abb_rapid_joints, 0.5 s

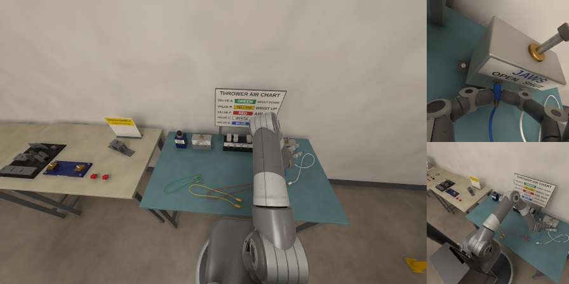R joints -5 69 -34 104 154 48 -96, 717 -281 52, 73 -30 -61, 4 -88 47, 9, tips 0 -18 159, 30 125 156, 0 14 162, -30 126 155. Torso joints 870. Base. Head 6 49. Camera 18 165 916, 66 7 -75, 10 -99 0
MoveAbsJ [-5.2,68.6,-33.7,104.4,153.8,47.6,-96.1], vmax, fine, tool0;
g_MoveTo 9.1;
Set_thumb [0.0,-18.2,159.3];
Set_index [30.3,125.5,156.1];
Set_middle [0.0,14.1,161.7];
Set_ring [-30.3,126.0,155.1];
Set_torso [869.7];
Set_base [0.0,0.0,0.0];
Set_head [5.9,48.7];

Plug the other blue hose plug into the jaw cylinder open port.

MoveAbsJ [-5.0,70.2,-33.8,104.0,154.6,50.7,-97.0], vmax, fine, tool0;
g_MoveTo 18.9;
Set_thumb [0.0,-21.8,157.5];
Set_index [30.3,124.5,156.6];
Set_middle [0.0,20.2,160.5];
Set_ring [-30.3,124.9,156.1];
Set_base [-0.1,0.0,0.0];
Set_head [5.7,48.7];
